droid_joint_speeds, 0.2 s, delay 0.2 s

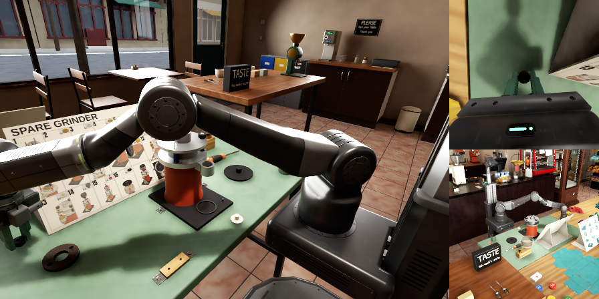R joints -53 78 24 -4 71 36, 591 575 40, 12 4 -99, 32 -95 0, 24. Torso joints 407. Base. Camera -53 606 515, 56 -71 -43, -77 -64 5

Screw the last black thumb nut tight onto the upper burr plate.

[0.14, -0.67, 0.89, 0.23, -0.26, -1.79, 1.00, -0.001, 0.000, 0.000, 0.00]
